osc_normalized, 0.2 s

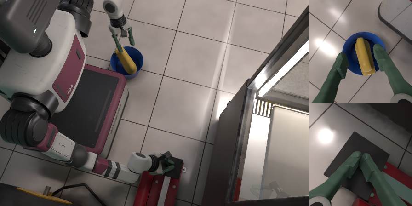R 498 -120 98, 64 22 -74, 34 -94 1, 0. L 159 327 244, 29 -28 -91, -62 -78 5, 48. Camera 451 -320 1379, -7 34 -94, 96 27 2

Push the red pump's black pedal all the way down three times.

[-0.004, 0.005, -0.052, -0.004, 0.001, -0.008, 0.99, 0.001, 0.000, 0.000, 0.000, 0.000, 0.000, 0.05]
